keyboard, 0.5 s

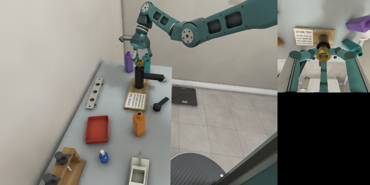R 13 510 726, 1 100 1, 57 -1 82, 34, tips 0 -26 151, 21 12 151, -22 13 151. Base. Camera 713, 1 72 69, 100 -1 0

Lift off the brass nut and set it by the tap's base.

> a2 r8 s37 q2 x15 thumb 0 9 -6 index -9 -6 -10 middle 9 -5 -9
